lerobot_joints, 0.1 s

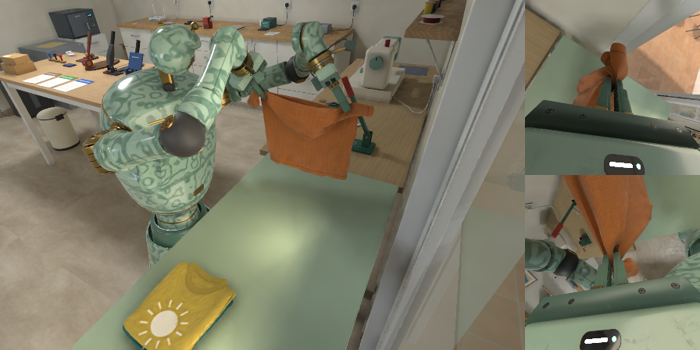R joints 124 3 -63 102 -110 92 95, 368 155 1150, 12 61 -78, -22 -75 -62, 6. L joints 118 32 -65 92 113 -120 -63, 632 155 1151, 62 -8 -78, 25 -92 30, 7. Torso joints 204. Base. Camera 836 -614 1492, -43 68 -59, 86 51 -4
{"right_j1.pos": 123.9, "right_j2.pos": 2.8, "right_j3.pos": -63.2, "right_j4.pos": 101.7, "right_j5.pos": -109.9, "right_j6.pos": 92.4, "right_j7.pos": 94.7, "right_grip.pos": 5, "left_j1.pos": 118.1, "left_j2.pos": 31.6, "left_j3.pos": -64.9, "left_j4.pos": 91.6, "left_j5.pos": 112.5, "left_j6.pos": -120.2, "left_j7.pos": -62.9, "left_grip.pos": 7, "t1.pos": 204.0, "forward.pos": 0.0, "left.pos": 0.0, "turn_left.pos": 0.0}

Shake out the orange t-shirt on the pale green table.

{"right_j1.pos": 124.6, "right_j2.pos": -0.6, "right_j3.pos": -62.1, "right_j4.pos": 98.0, "right_j5.pos": -111.1, "right_j6.pos": 89.7, "right_j7.pos": 95.4, "right_grip.pos": 5, "left_j1.pos": 117.8, "left_j2.pos": 35.5, "left_j3.pos": -61.9, "left_j4.pos": 92.8, "left_j5.pos": 111.5, "left_j6.pos": -118.9, "left_j7.pos": -66.2, "left_grip.pos": 6, "t1.pos": 204.0, "forward.pos": 0.0, "left.pos": 0.0, "turn_left.pos": 0.0}
